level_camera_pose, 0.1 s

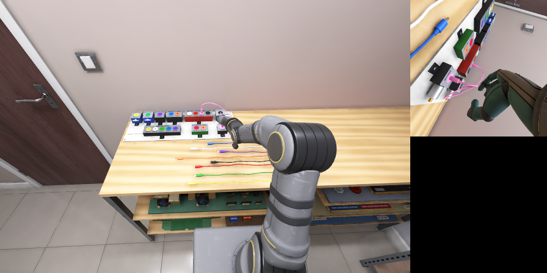R 112 530 612, 40 48 78, -87 -8 49, 13, tips 13 21 90, 14 57 91, 5 37 57. Base. Camera 645, 0 73 68, 100 0 0
R528632403540548578413492549013t500500500i500500500m500500500 B500500500

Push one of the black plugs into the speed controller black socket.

R549631398556558559432490573024t500493500i499507500m500500505
